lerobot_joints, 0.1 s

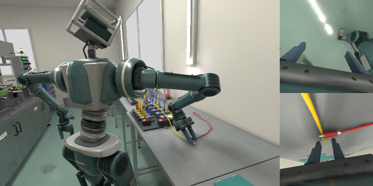R joints 75 69 -116 115 61 -98 -6, 266 -436 876, -31 -57 -76, 88 -47 -1, 29. L joints 73 105 -146 127 -149 36 -128, 89 404 791, 0 -2 -100, 0 -100 2, 110. Torso joints 470. Base. Camera -528 -558 1332, 85 47 -22, 47 -88 -6
{"right_j1.pos": 74.8, "right_j2.pos": 68.5, "right_j3.pos": -115.9, "right_j4.pos": 115.0, "right_j5.pos": 60.6, "right_j6.pos": -97.7, "right_j7.pos": -6.0, "right_grip.pos": 27, "left_j1.pos": 72.7, "left_j2.pos": 104.8, "left_j3.pos": -145.8, "left_j4.pos": 127.3, "left_j5.pos": -149.0, "left_j6.pos": 36.0, "left_j7.pos": -128.4, "left_grip.pos": 100, "t1.pos": 470.3, "forward.pos": 0.0, "left.pos": 0.0, "turn_left.pos": 0.0}

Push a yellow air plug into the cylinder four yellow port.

{"right_j1.pos": 73.4, "right_j2.pos": 65.6, "right_j3.pos": -116.4, "right_j4.pos": 113.1, "right_j5.pos": 60.4, "right_j6.pos": -98.9, "right_j7.pos": -4.2, "right_grip.pos": 27, "left_j1.pos": 72.7, "left_j2.pos": 104.8, "left_j3.pos": -145.8, "left_j4.pos": 127.3, "left_j5.pos": -149.0, "left_j6.pos": 35.9, "left_j7.pos": -128.4, "left_grip.pos": 100, "t1.pos": 470.3, "forward.pos": -0.1, "left.pos": 0.0, "turn_left.pos": 0.0}
